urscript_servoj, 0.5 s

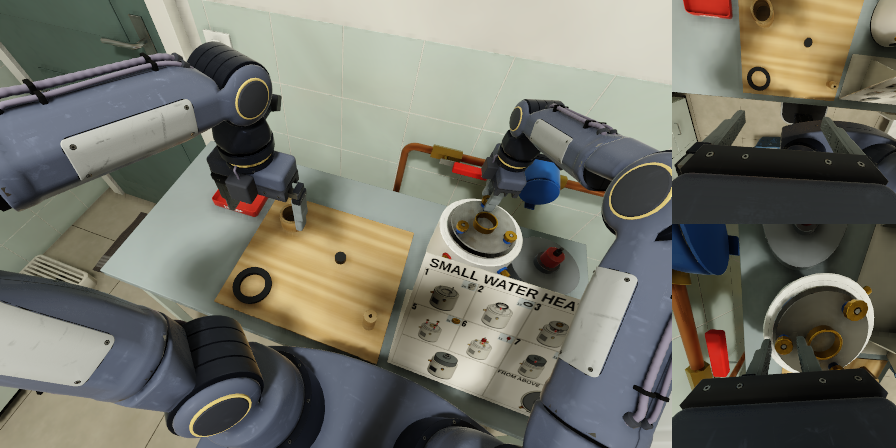R joints -8 57 -2 60 -20 67 96, 617 -147 205, -1 0 -100, -98 -18 1, 36. L joints -37 -10 -22 116 -23 80 21, 301 238 383, 0 0 -100, 0 -100 0, 110. Torso joints 590. Base. Head 20 56. Camera 40 25 812, 53 19 -83, 34 -94 0
servoj([-0.1483, 0.9882, -0.0333, 1.0481, -0.3439, 1.1779, 1.6683]) # right
rq_move(172) # right
servoj([-0.6530, -0.1766, -0.3853, 2.0275, -0.4096, 1.3948, 0.3730]) # left
rq_move(0) # left
set_torso([0.590])
set_base([0.000, 0.000, 0.0000])
set_head([0.3452, 0.9705])

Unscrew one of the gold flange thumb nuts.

servoj([-0.1957, 0.9868, -0.1290, 1.0570, -0.2614, 1.1539, 2.2442]) # right
rq_move(230) # right
servoj([-0.6531, -0.1772, -0.3849, 2.0264, -0.4093, 1.3961, 0.3728]) # left
set_head([0.3426, 0.9696])
